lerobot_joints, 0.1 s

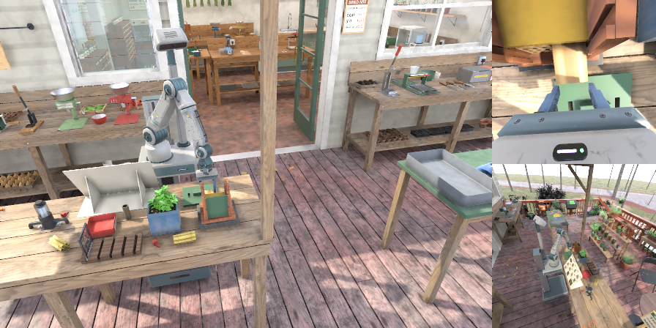R joints -46 31 -7 123 -17 17 56, 425 265 72, 22 -1 -98, 0 -100 1, 56. Torso joints 593. Base. Camera 1790 224 1034, -85 16 -51, 20 98 -3
{"j1.pos": -46.0, "j2.pos": 31.2, "j3.pos": -6.9, "j4.pos": 123.4, "j5.pos": -17.1, "j6.pos": 16.9, "j7.pos": 56.3, "grip.pos": 51, "t1.pos": 592.9, "forward.pos": 0.0, "left.pos": 0.0, "turn_left.pos": 0.0}

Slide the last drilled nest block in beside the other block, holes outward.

{"j1.pos": -64.1, "j2.pos": 32.0, "j3.pos": -23.5, "j4.pos": 128.1, "j5.pos": -28.1, "j6.pos": 7.9, "j7.pos": 72.7, "grip.pos": 51, "t1.pos": 591.4, "forward.pos": 0.0, "left.pos": 0.0, "turn_left.pos": 0.0}
